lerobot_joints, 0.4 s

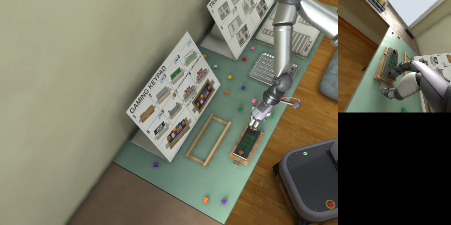R joints 126 47 36 132 46 39 -98, 429 -81 50, 0 0 -100, 92 39 0, 40, tips 12 13 104, 20 65 105, 5 66 105, -8 34 55. Torso joints 745. Base. Camera 816 546 1312, -4 -53 -85, -97 24 -10
{"j1.pos": 126.2, "j2.pos": 47.1, "j3.pos": 36.1, "j4.pos": 132.0, "j5.pos": 46.0, "j6.pos": 39.3, "j7.pos": -97.8, "grip.pos": 49, "thumb_x.pos": 12.2, "thumb_y.pos": 13.2, "thumb_z.pos": 104.2, "index_x.pos": 19.9, "index_y.pos": 65.4, "index_z.pos": 105.0, "middle_x.pos": 4.8, "middle_y.pos": 65.6, "middle_z.pos": 104.7, "ring_x.pos": -8.1, "ring_y.pos": 33.9, "ring_z.pos": 55.4, "t1.pos": 745.5, "forward.pos": 0.0, "left.pos": 0.0, "turn_left.pos": 0.0}

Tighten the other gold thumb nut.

{"j1.pos": 110.4, "j2.pos": 25.6, "j3.pos": 55.9, "j4.pos": 121.9, "j5.pos": 65.3, "j6.pos": 84.8, "j7.pos": -42.9, "grip.pos": 49, "thumb_x.pos": 12.3, "thumb_y.pos": 13.2, "thumb_z.pos": 104.3, "index_x.pos": 19.7, "index_y.pos": 66.2, "index_z.pos": 105.6, "middle_x.pos": 5.4, "middle_y.pos": 65.8, "middle_z.pos": 105.7, "ring_x.pos": -8.1, "ring_y.pos": 33.9, "ring_z.pos": 55.5, "t1.pos": 744.8, "forward.pos": 0.1, "left.pos": 0.0, "turn_left.pos": 0.0}
